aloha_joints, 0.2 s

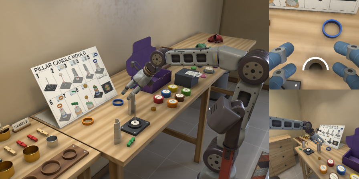R joints -3 -14 116 5 41 83, 747 35 119, 60 8 -80, 13 -99 -1, 58, tips 18 -37 147, 18 37 147, -18 37 147, -18 -37 147. Torso joints 34. Base. Camera 55 976 695, 52 -74 -43, -82 -58 0
[-0.045, -0.247, 2.020, 0.086, 0.721, 1.446, 0.46, 0.018, -0.037, 0.147, 0.018, 0.037, 0.147, -0.018, 0.037, 0.147, -0.018, -0.037, 0.147, 0.034, 0.000, 0.000, 0.000]

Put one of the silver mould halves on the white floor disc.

[-0.047, -0.245, 2.058, 0.086, 0.680, 1.446, 0.47, 0.018, -0.037, 0.147, 0.018, 0.037, 0.147, -0.018, 0.038, 0.147, -0.018, -0.038, 0.147, 0.034, 0.000, 0.000, 0.000]
